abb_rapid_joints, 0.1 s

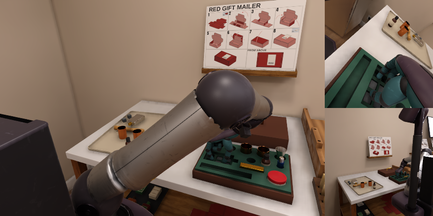R joints 72 50 55 86 -5 77 -112, 444 -198 44, 0 0 -100, 0 100 0, 18, tips 15 25 124, 15 70 126, 7 44 66, -10 40 58, -22 40 53. Torso joints 569. Base. Camera -203 -313 521, 82 42 -39, 42 -90 -7
MoveAbsJ [72.4,50.0,54.8,85.9,-5.4,77.3,-112.1], vmax, fine, tool0;
g_MoveTo 17.5;
Set_thumb [15.1,24.5,124.5];
Set_index [14.6,69.8,125.6];
Set_middle [6.9,44.2,66.4];
Set_ring [-9.6,40.5,58.2];
Set_little [-21.7,39.7,52.5];
Set_torso [568.9];
Set_base [0.0,0.0,0.0];

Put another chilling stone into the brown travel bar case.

MoveAbsJ [72.6,49.2,55.3,85.6,-4.9,78.1,-111.8], vmax, fine, tool0;
g_MoveTo 18.2;
Set_thumb [15.2,23.8,124.5];
Set_index [14.4,70.3,125.5];
Set_middle [6.4,43.3,71.2];
Set_ring [-9.7,40.3,61.8];
Set_little [-21.3,39.5,56.5];
Set_base [-0.1,-0.1,0.0];
